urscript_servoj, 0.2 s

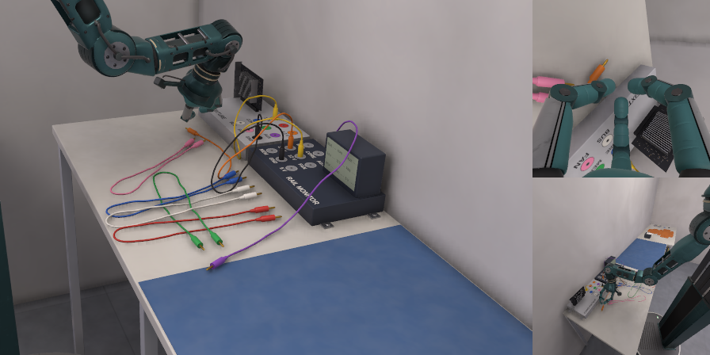R joints 15 21 75 19 -112 -34, 527 12 72, 44 55 -71, 82 8 57, 18, tips 0 -17 151, 16 9 151, -14 8 151. Torso joints 779. Base. Camera -589 -1072 677, 71 54 -45, 63 -77 6
servoj([0.2641, 0.3611, 1.3091, 0.3393, -1.9465, -0.6012])
rq_move(224)
set_thumb([0.000, -0.017, 0.151])
set_index([0.016, 0.009, 0.151])
set_middle([-0.014, 0.008, 0.151])
set_torso([0.779])
set_base([0.000, 0.000, 0.0000])

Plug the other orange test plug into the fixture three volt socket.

servoj([0.3186, 0.4845, 1.0222, 0.4235, -1.9711, -0.6413])
rq_move(218)
set_thumb([0.000, -0.019, 0.152])
set_index([0.017, 0.010, 0.153])
set_middle([-0.017, 0.009, 0.152])
set_base([0.000, 0.000, -0.0002])
